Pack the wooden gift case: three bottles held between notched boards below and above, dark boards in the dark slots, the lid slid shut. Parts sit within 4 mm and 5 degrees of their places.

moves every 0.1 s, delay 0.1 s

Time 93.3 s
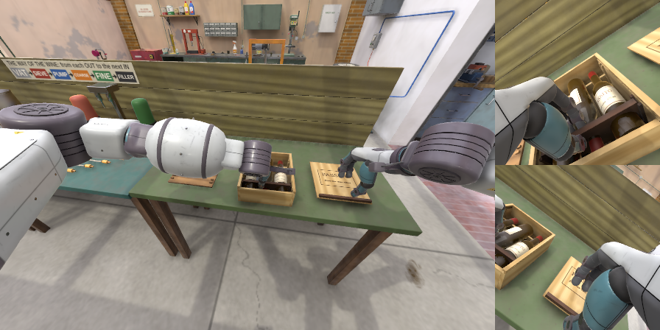C539 R581593343500599510505490599054t521521653i534595655m509596654e665545233 L513619368502600507489507401009t521456653i534428654m509427654e395544329

Li500499500m500499500
Lt500501500i500499500m500499500
Lt500503500i500497500m500497500
Lt500507500i500495500m500494500
Lt500505500m500496500
Li500498500
hold
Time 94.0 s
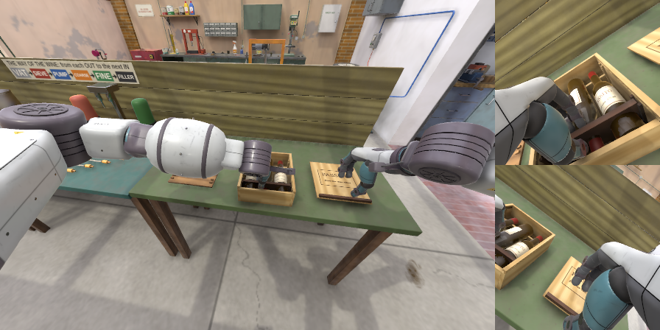C539 R581593343500599510505490599054t521521653i534595655m509596654e665545233 L513619368502600507489507401020t521463654i534422654m509421654e395544329

L500496500
L500491500
L500484500
L500477500
L500470499502500500500e498483499
L500468499503500499500e496481498
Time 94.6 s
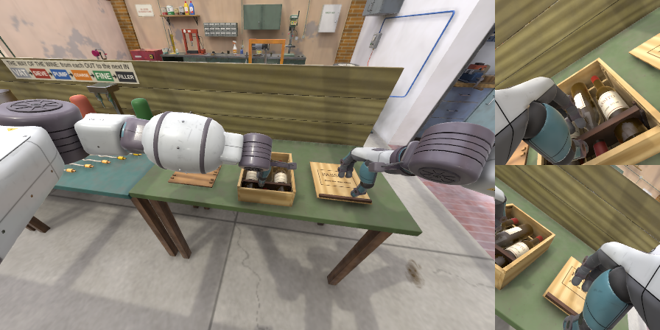C539 R581593343500599510505490599054t521521653i534595655m509596654e665544232 L513611368502600507489507401020t521463654i534422654m509421654e394540329

L500473499503500499500
L499483500
L499492500
hold
hold
